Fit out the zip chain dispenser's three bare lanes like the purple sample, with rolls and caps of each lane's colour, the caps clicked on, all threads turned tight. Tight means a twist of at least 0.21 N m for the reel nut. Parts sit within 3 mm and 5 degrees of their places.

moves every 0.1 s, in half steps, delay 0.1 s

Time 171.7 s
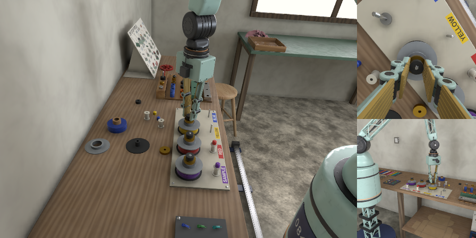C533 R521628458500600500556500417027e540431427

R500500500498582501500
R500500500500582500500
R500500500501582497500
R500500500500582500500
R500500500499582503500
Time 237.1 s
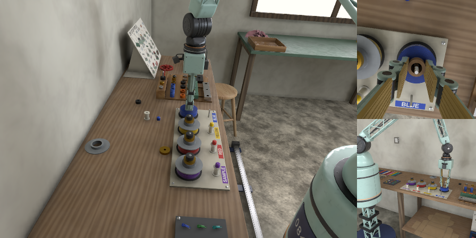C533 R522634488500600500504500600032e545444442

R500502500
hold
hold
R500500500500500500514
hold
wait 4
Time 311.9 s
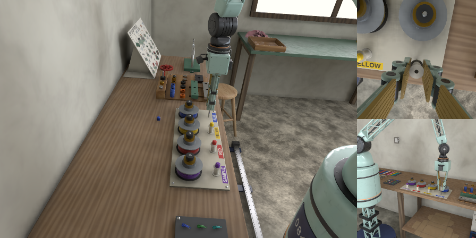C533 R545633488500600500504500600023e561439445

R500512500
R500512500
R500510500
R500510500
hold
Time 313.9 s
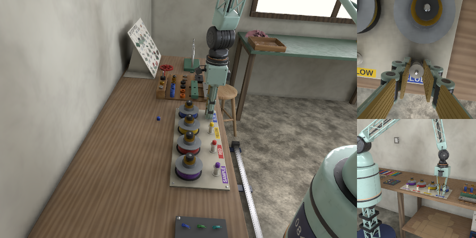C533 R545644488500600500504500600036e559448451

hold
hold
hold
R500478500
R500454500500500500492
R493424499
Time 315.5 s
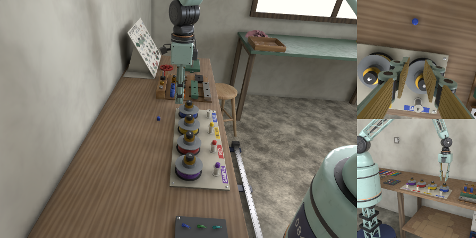C533 R505625482502600500504500600030e535438432

R415552488
R431552490
R449548493
R468538496
R484528498
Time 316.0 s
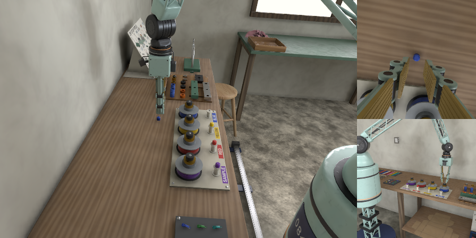C533 R488637480502600500504500600030e522450433

R497514499
R500506500
hold
hold
R500518500
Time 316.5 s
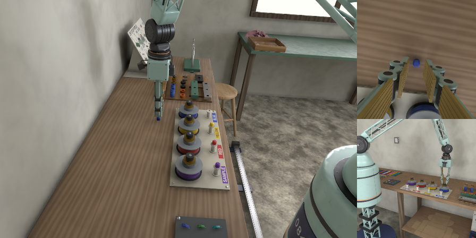C533 R488639480500600500504500600030e522451434

R500534500
R500538500
R500526500
R500512500
hold
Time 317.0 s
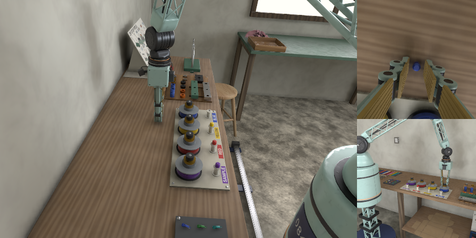C533 R488646480500600500504500600030e520457437

hold
R500500500501500502478
hold
R500500500500500500500
hold
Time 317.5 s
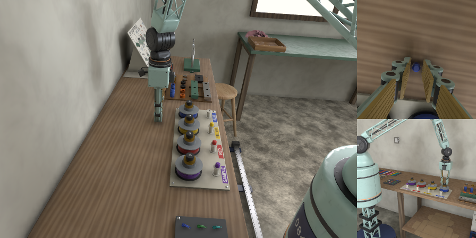C533 R488646480500600500504500600015e520457437

R500500500
hold
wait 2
R503476501
R509450501
R527422502
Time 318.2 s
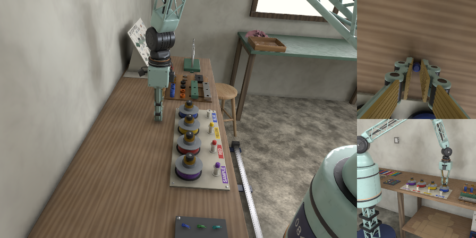C533 R488643480500600500504500600015e522453435

R546416506
R569422510
R587440511
R599460512
R606474514
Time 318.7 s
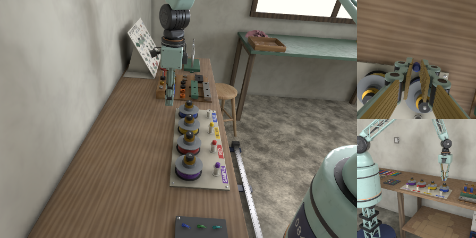C533 R504624482498600501504499600015e539436432

R610492514
R610504514
R608516513
R601524514
R585534512
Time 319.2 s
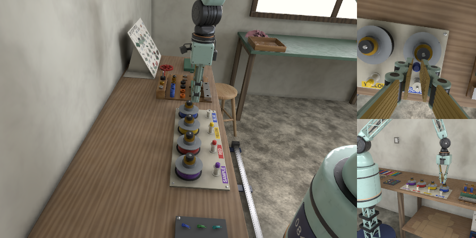C533 R533624486498600500504500600015e557434439

R566538507
R541534504
R519526503
R504516500
hold
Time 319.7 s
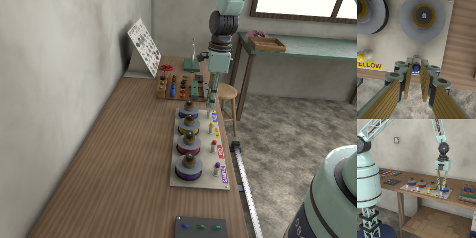C533 R545632487499600500504500600015e561438445

hold
hold
hold
R501502502
R501504502
R500506500
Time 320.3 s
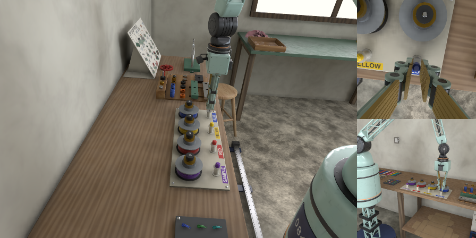C533 R545632488500600500504500600015e561439445

R500510500
R500512500
R500512500
R500510500
R500508500
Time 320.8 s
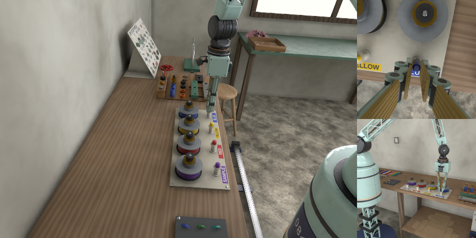C533 R545635488500600500504500600015e560441447

hold
R500500500
hold
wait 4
R500500500500500500510
R500500500500500500509
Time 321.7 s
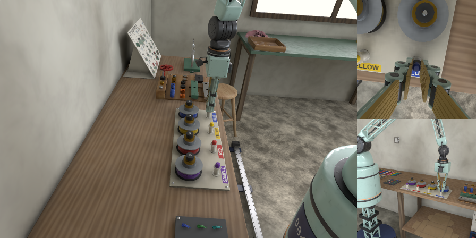C533 R545635488500600500504500600015e560441447

hold
hold
R500496500
R500484500
R502476499
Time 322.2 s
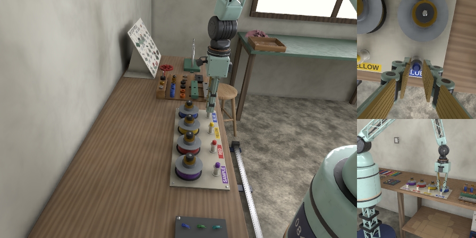C533 R545634488500600500504500600024e561440446

R502482499
R500492500
hold
R500500500500500500476
hold
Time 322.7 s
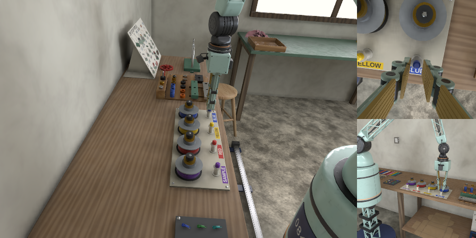C533 R545631488500600500504500600024e561438444

R500500500
hold
hold
hold
R500502500
R500508500
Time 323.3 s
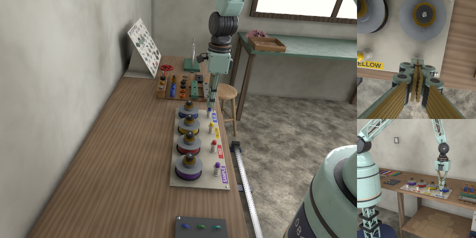C533 R545631488500600500504500600000e561438444

R500512500
R500514500
R500516500
R500520500
R500522500
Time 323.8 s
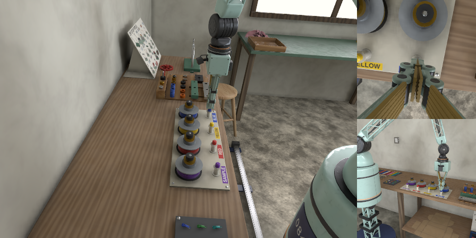C533 R545633487500600500504500600000e561439445

R500524500
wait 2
R500510500
R500492500500500500540
R500464500500500500540
R500434500500500500540
R504410500500500500540
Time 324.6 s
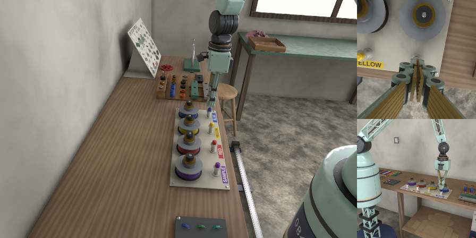C533 R545626488500600501504499600012e562434441

R511402500497500499540
R519404499497500499540
R523416499497500499540
R523436499497500499539
R522458500
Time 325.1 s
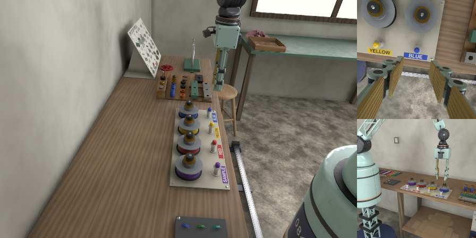C533 R550603487500600501504499600067e570418428

R513482501
R504494500
hold
hold
hold
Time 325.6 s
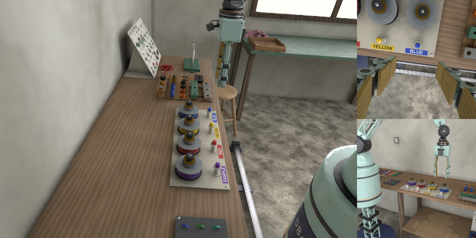C533 R552600487500600500504500600080e572417427

hold
hold
hold
hold
hold
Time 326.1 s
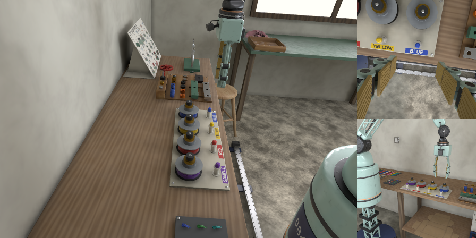C533 R552600487500600500504500600080e571417427

hold
hold
hold
hold
hold
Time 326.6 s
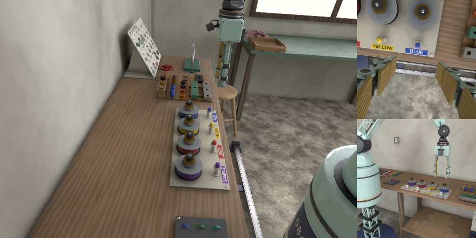C533 R552600487500600500504500600080e571417427

done
